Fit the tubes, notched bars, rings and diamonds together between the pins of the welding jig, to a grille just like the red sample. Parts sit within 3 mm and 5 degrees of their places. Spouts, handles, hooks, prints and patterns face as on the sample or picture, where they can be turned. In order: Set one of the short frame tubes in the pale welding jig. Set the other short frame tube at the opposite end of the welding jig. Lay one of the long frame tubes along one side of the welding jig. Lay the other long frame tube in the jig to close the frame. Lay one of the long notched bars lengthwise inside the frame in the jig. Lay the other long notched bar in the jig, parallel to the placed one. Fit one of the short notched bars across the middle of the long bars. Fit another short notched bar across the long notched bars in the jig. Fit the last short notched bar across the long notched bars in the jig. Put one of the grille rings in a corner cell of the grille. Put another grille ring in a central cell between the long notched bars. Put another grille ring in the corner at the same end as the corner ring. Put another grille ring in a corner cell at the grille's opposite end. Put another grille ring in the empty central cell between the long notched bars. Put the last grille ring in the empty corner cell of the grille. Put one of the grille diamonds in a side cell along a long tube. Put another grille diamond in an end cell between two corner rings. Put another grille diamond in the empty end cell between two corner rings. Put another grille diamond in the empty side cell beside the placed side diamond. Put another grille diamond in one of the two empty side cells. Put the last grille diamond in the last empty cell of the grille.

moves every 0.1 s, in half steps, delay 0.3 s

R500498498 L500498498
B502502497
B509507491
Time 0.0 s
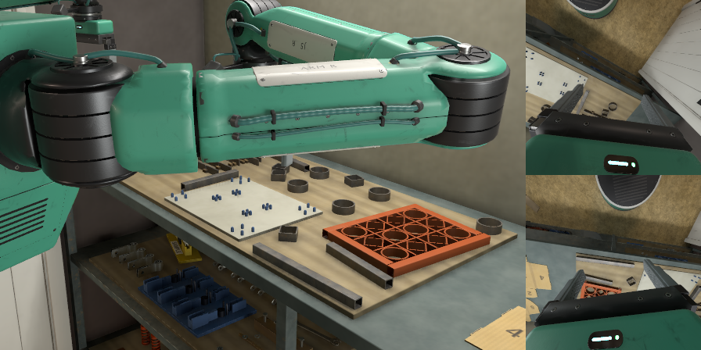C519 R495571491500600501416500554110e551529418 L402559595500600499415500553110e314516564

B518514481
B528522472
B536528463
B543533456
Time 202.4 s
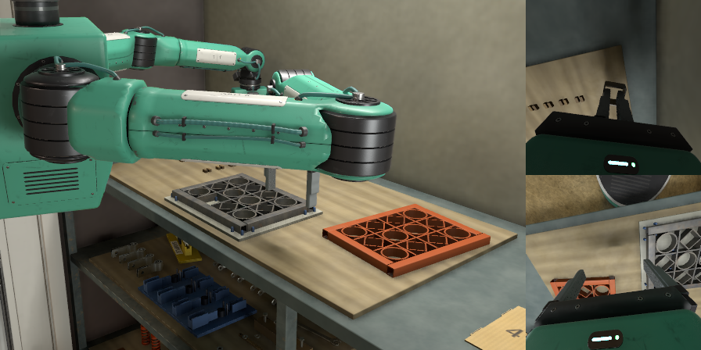C519 R513605535500600500437500577110e526549443 L489621723500600500596500529012e411550671

L488482433500504500500
L486482417500508498500
L485484403500508500500
L484484393500508500500e459486508
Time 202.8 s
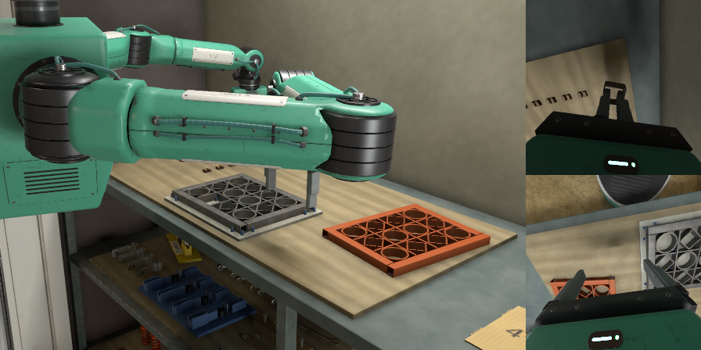C519 R513605535500600500437500577110e526549443 L488619717500600501596500527012e408549672

L485484388498510500500
L483486389498510500500
L481488389498508500500
R498498499 L483490389500508500500
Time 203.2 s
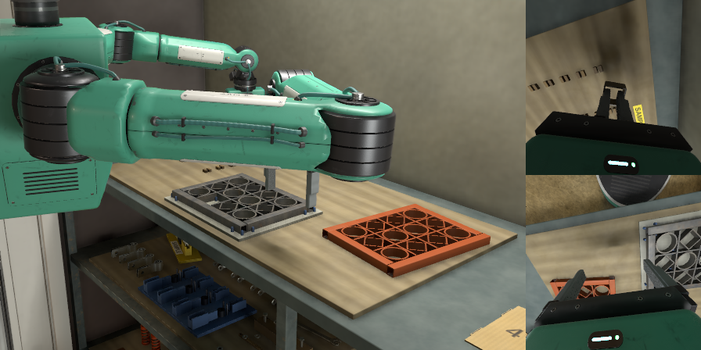C519 R513605535500600500437500577110e526549443 L485616697500600501598500522012e396547675

L483490389500508500500
L485492388498510500500
L485496388498510500500
L483498389498510500500e513496501
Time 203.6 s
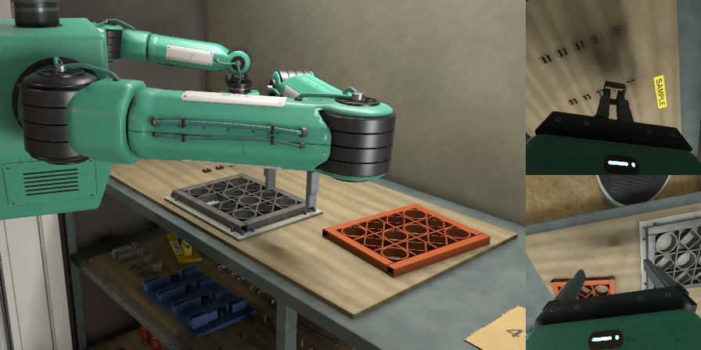C519 R513605535500600500437500577110e526549443 L482614674500600501599500515012e389546675

L483498389498508500500e518494500
L483498389500508500500
L483502389500508500500
L483504389498510500500
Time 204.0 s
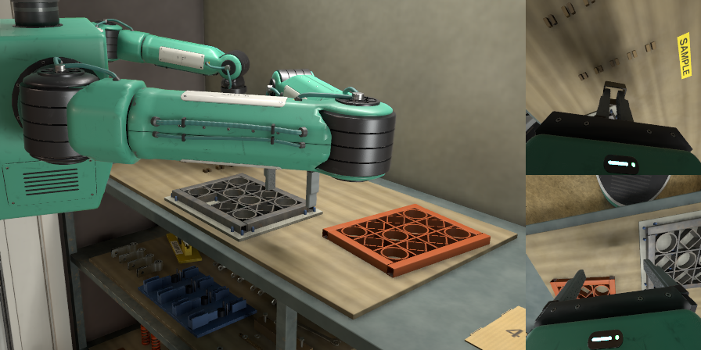C519 R513605535500600500437500577110e526549443 L478614651500600500600500508012e389546675

L483504389498510500500
L483504389500510500500
L486506390500508500500e564504491
L486510390500508500500e573502486
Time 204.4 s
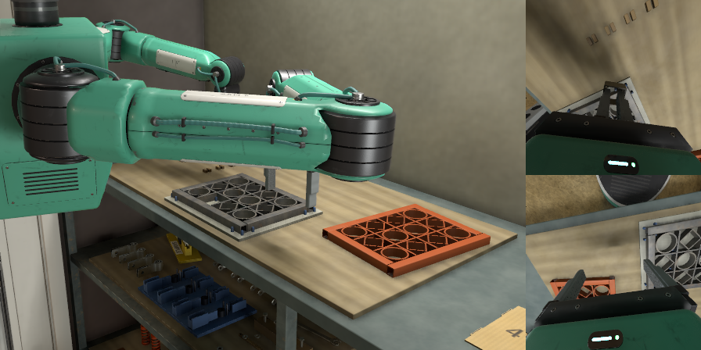C519 R513605535500600500437500577110e526549443 L475615629500600500600500502012e394546675

L483510389498508500500e578508481
L484512391498510500500e581512478
L485512403500508500500e580512474
L486512419500506500500
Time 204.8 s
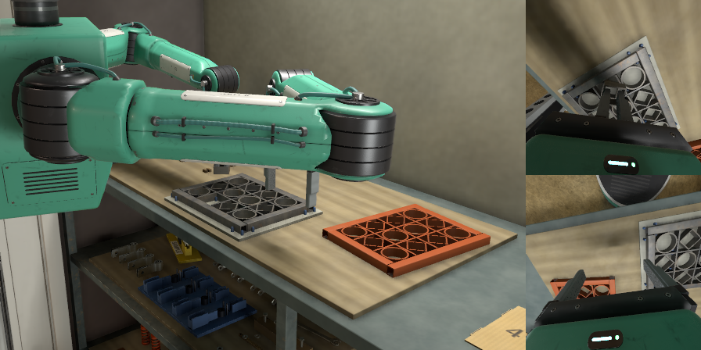C519 R513605535500600500437500577110e526549443 L472617606500600501600500496012e407547673

L492512440500504500500
L492514461500504500500
L495508481
hold
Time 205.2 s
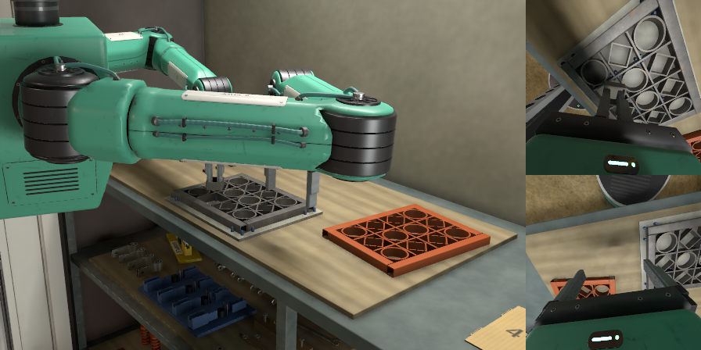C519 R513605535500600501437500577110e526548443 L469619587500600500600500491012e423550668

hold
hold
hold
hold
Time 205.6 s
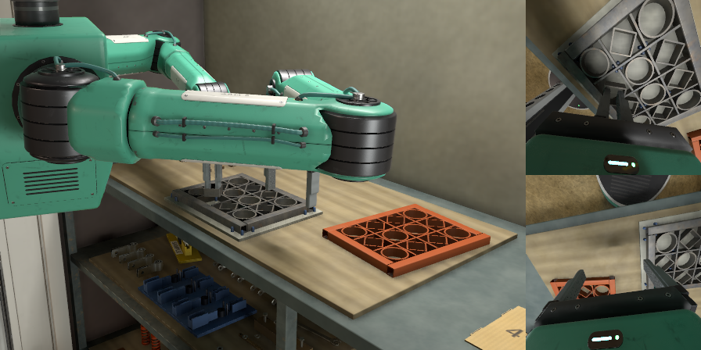C519 R513605535500600501437500577110e526548443 L469621584500600501599500489012e428552665

L500500500
hold
L498498500
hold
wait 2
